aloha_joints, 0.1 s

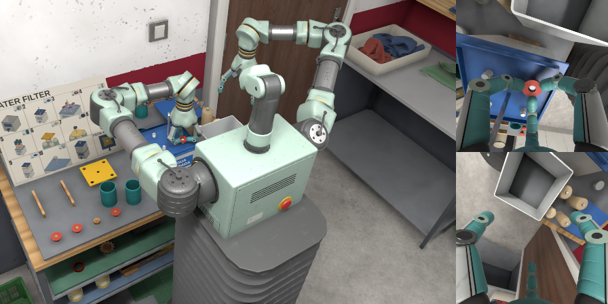R joints 130 50 -123 110 -97 98 -160, 449 -288 1112, 0 0 -100, 100 1 0, 134, tips 0 -75 146, 65 37 147, -65 37 147. L joints 93 8 -95 99 -120 102 -76, 436 -39 983, 0 0 -100, -71 -71 0, 27, tips 0 22 132, 19 -11 132, -18 -10 132. Torso joints 407. Base. Camera -574 601 2065, 56 -47 -68, -56 -82 11
[1.618, 0.145, -1.662, 1.733, -2.095, 1.786, -1.326, 0.19, 0.000, 0.022, 0.132, 0.019, -0.011, 0.132, -0.018, -0.010, 0.132, 2.264, 0.880, -2.148, 1.912, -1.701, 1.706, -2.797, 0.94, 0.000, -0.075, 0.146, 0.065, 0.037, 0.147, -0.065, 0.037, 0.147, 0.407, 0.000, 0.000, 0.000]

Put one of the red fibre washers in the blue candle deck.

[1.613, 0.146, -1.665, 1.732, -2.098, 1.782, -1.326, 0.09, 0.000, 0.017, 0.129, 0.012, -0.007, 0.129, -0.011, -0.007, 0.129, 2.264, 0.880, -2.148, 1.912, -1.701, 1.706, -2.797, 0.94, 0.000, -0.075, 0.147, 0.065, 0.037, 0.147, -0.065, 0.037, 0.147, 0.407, 0.000, 0.000, 0.000]
